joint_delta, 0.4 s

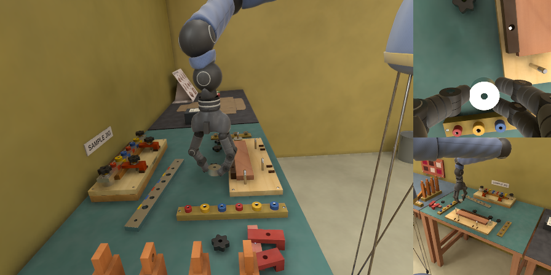R joints 85 23 -110 108 -70 -13 0, 638 -18 94, 2 1 -100, -100 9 -2, 28, tips 0 -25 176, 15 26 179, -15 25 178. Torso joints 875. Camera 511 585 426, 21 -91 -36, -98 -19 -9

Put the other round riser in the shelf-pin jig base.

R519521462609513475611485t500512496i500489497m500491497 T501
